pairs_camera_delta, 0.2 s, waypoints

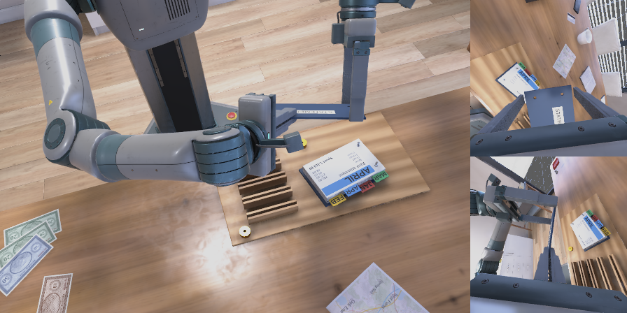R 104 -79 785, 47 -30 83, 3 94 33, 3. L 231 -99 803, 3 94 33, -15 33 -93, 128. Base. Camera 868, -11 -58 -81

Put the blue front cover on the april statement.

R: position x=+0 y=+0 z=-1 rotation rx=-0.7 ry=-0.1 rz=-0.2 grip=-3 | L: position x=+0 y=+0 z=+0 grip=-40 | base forward=+0 left=+0 turn_left=+0.0
